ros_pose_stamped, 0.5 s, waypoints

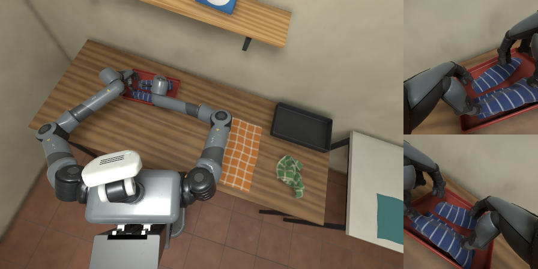R 663 21 103, 0 21 -98, 99 -11 -2, 60, tips 17 8 124, 27 85 124, 6 86 124, -13 40 67. L 681 146 103, -5 -21 -98, -99 11 3, 62, tips 17 -8 124, 27 -86 125, 6 -86 124, -13 -40 67. Base. Camera 16 -136 1146, 33 -10 -94, 1 -99 11
right_pose: {position: {x: 0.6630, y: 0.0214, z: 0.1028}, orientation: {x: -0.740, y: -0.664, z: -0.071, w: 0.080}}
right_gripper: {position: 0.0605}
right_thumb: {thumb_x: 0.0168, thumb_y: 0.0083, thumb_z: 0.1236}
right_index: {index_x: 0.0271, index_y: 0.0851, index_z: 0.1244}
right_middle: {middle_x: 0.0056, middle_y: 0.0855, middle_z: 0.1244}
right_ring: {ring_x: -0.0131, ring_y: 0.0403, ring_z: 0.0666}
left_pose: {position: {x: 0.6806, y: 0.1457, z: 0.1031}, orientation: {x: 0.663, y: -0.741, z: 0.063, w: 0.092}}
left_gripper: {position: 0.0620}
left_thumb: {thumb_x: 0.0166, thumb_y: -0.0078, thumb_z: 0.1237}
left_index: {index_x: 0.0272, index_y: -0.0862, index_z: 0.1246}
left_middle: {middle_x: 0.0056, middle_y: -0.0864, middle_z: 0.1244}
left_ring: {ring_x: -0.0131, ring_y: -0.0402, ring_z: 0.0667}
base: {forward: 0.0000, left: 0.0000, turn_left: 0.000}

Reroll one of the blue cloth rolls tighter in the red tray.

right_pose: {position: {x: 0.6950, y: 0.0089, z: 0.0906}, orientation: {x: -0.724, y: -0.682, z: -0.074, w: 0.076}}
right_gripper: {position: 0.0615}
right_thumb: {thumb_x: 0.0169, thumb_y: 0.0081, thumb_z: 0.1236}
right_index: {index_x: 0.0275, index_y: 0.0851, index_z: 0.1244}
right_ring: {ring_x: -0.0131, ring_y: 0.0403, ring_z: 0.0667}
left_pose: {position: {x: 0.7084, y: 0.1258, z: 0.0913}, orientation: {x: 0.678, y: -0.727, z: 0.071, w: 0.084}}
left_gripper: {position: 0.0640}
left_thumb: {thumb_x: 0.0167, thumb_y: -0.0069, thumb_z: 0.1237}
left_index: {index_x: 0.0276, index_y: -0.0868, index_z: 0.1246}
left_middle: {middle_x: 0.0056, middle_y: -0.0871, middle_z: 0.1244}
left_ring: {ring_x: -0.0131, ring_y: -0.0402, ring_z: 0.0662}
base: {forward: -0.0001, left: 0.0000, turn_left: 0.000}
